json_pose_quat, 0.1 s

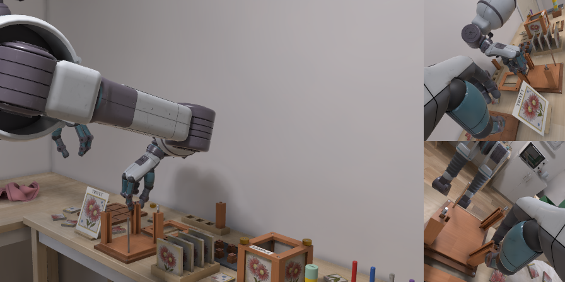R 538 248 122, -5 13 -99, -100 -4 5, 8, tips 22 38 153, 23 76 155, 9 55 84. L 435 474 271, 13 -12 -98, -71 68 -17, 36, tips 22 -30 153, 34 -86 155, 9 -86 154. Base. Camera -369 -1225 652, 63 76 -18, 77 -64 2
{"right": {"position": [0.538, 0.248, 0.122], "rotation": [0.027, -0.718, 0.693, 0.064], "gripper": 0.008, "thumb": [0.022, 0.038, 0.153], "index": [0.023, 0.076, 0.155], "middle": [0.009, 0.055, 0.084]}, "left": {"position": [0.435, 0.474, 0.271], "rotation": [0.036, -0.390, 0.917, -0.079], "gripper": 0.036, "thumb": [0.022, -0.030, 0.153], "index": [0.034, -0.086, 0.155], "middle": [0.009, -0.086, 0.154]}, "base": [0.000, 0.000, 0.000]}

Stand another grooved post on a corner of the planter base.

{"right": {"position": [0.537, 0.248, 0.120], "rotation": [0.028, -0.718, 0.693, 0.063], "gripper": 0.000, "thumb": [0.022, 0.042, 0.152], "index": [0.024, 0.072, 0.154]}}
